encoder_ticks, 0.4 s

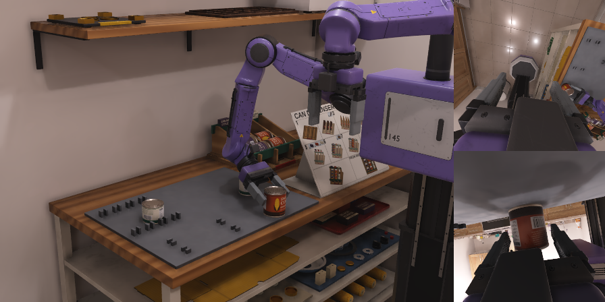R joints 138 49 -41 111 58 -82 28, 260 -365 945, 10 88 -47, -99 11 0, 86. L joints 152 -8 38 68 21 -103 70, 489 -18 1288, 0 0 -100, 0 -100 0, 94. Torso joints 840. Base. Camera 1449 620 1599, -67 -67 -31, -71 70 1
3616,2607,1586,3306,2707,1112,2372,86,3782,1956,2481,2824,2289,878,2850,94,840,0,0,2048

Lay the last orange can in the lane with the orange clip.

3573,2643,1623,3279,2694,1141,2358,86,3782,1956,2481,2824,2289,878,2850,94,840,0,0,2048
